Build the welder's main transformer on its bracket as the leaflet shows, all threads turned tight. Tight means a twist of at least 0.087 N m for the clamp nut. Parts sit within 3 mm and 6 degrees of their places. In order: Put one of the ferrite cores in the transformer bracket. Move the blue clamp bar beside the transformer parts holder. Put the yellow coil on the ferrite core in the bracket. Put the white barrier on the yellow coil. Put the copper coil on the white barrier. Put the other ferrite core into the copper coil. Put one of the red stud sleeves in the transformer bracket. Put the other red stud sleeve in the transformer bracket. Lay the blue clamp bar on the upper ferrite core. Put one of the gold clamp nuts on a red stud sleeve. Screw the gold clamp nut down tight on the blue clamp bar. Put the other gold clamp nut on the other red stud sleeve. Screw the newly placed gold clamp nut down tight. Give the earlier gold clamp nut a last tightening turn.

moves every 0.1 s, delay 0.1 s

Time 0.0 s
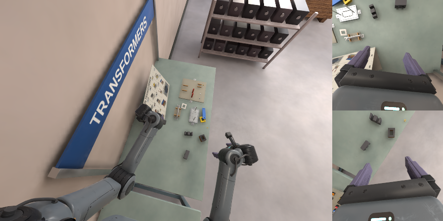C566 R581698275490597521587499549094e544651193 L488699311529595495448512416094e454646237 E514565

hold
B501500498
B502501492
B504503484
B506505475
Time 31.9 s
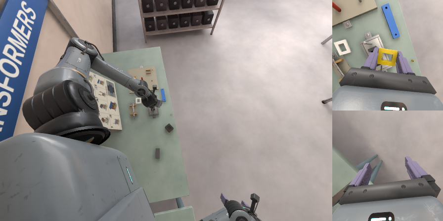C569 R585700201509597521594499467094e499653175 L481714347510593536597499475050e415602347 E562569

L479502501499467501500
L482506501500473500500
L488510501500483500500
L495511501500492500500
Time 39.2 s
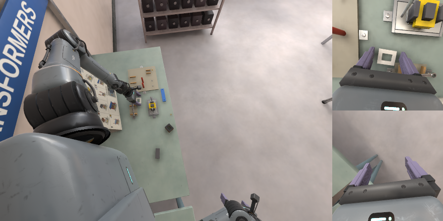C569 R585700201509597521594499467094e499653175 L447731359536593502507500400071e406593347 E562569

hold
L500500500500500501475
hold
hold
hold
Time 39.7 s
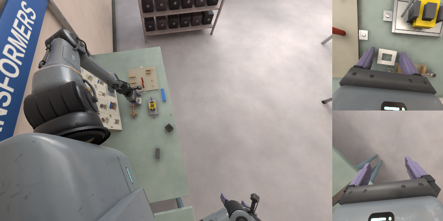C569 R585700201509597521594499467094e499653175 L447731359535594502507500400071e407593347 E562569

hold
hold
L500500500500500500493
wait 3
L500493500
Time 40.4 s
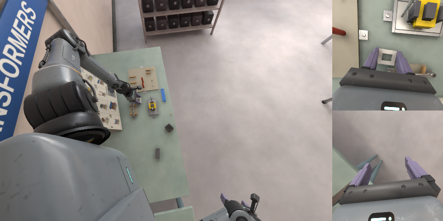C569 R585700201509597521594499467094e499653175 L447731359535594502507500400049e407593347 E562569

L501484500
L502471500500497500500
L504460499500493499500
L509455497500484499500
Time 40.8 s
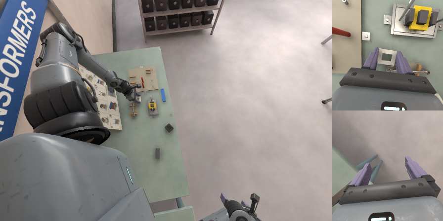C569 R585700201509597521594499467094e499653175 L448722359535594504510500401049e406580350 E562569

L515456495500474500500
L520467493500467500500
L523480492499462500500
L522491491499461500500
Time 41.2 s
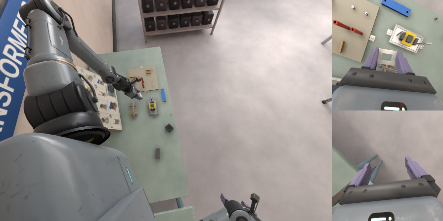C569 R585700201509597521594499467094e499653175 L455705357531593518550500414049e407569352 E562569

L521497491500461500500
L520502490500461500500
L521504490500460500500
L521508491500460500500
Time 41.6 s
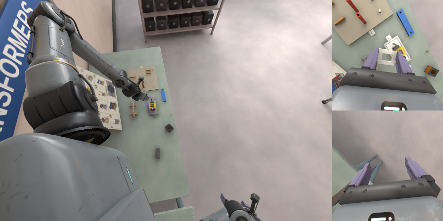C569 R585700201509597521594499467094e499653175 L464704353515594532590500457049e408580351 E562569

L520514491500462501500
L516522491500468501500
L512528493500476500500
L505526496500486500500
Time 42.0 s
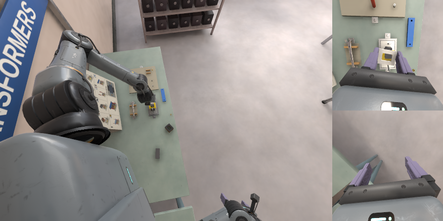C569 R585700201509597521594498467094e499653175 L472712349497594535600500508049e416603347 E562569

L501518499
L500509500
hold
hold
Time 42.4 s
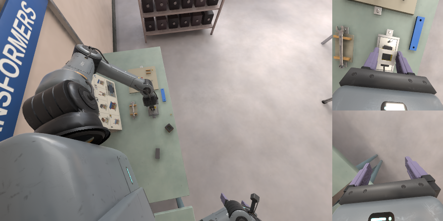C569 R585700201509597521594499467094e499653175 L473718348494593535599500516049e417607346 E562569

hold
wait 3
L500501500
L500502500
L500503499
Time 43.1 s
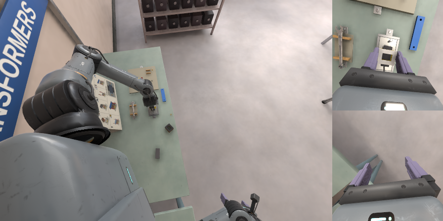C569 R585700201509597521594499467094e499653175 L473719348494593535599500516049e417607346 E562569

L499504499
L499505500
L500505500
L500505500
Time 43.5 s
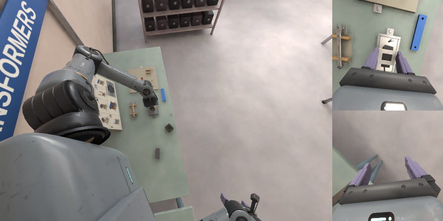C569 R585700201509597521594499467094e499653175 L473721348494593535599500516049e417608345 E562569

L500505500
L500504500
L500503500
L500502500
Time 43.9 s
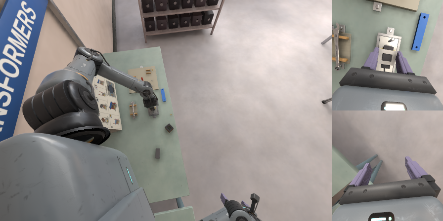C569 R585700201509597521594499467094e499653175 L473723348494593535599500516049e418609345 E562569

L500502500
L500502500
hold
hold
L500500500
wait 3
L500500500500500500511
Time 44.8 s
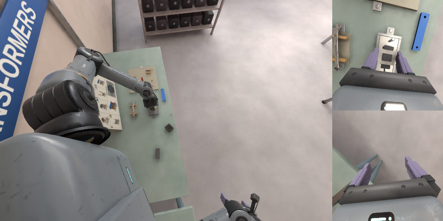C569 R585700201509597521594499467094e499653175 L473723348494593535599500516049e418609345 E562569

hold
hold
hold
hold
hold
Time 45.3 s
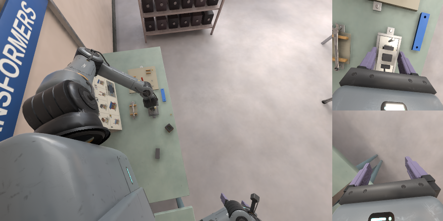C569 R585700201509597521594499467094e499653175 L473723348494593535599500516060e418609345 E562569

L500498500
L500494500
L501485499500501500500
L502473497500502500500
L507465492500506500510
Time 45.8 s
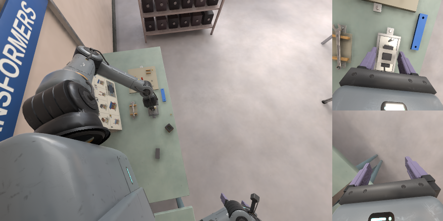C569 R585700201509597521594499467094e499653175 L473718347495594535599500515060e417606346 E562569

L514465483500512501500
L522470473501518501500
L528481464502524500500
L530492460502526500500
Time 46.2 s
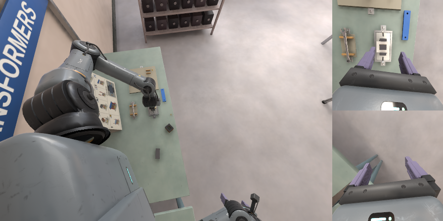C569 R585700201509597521594499467094e499653175 L481704338502593536600500493070e419605347 E562569

L531499459502527500500
L532504459501527499500
L531508460501527499500
L529512461501525499500
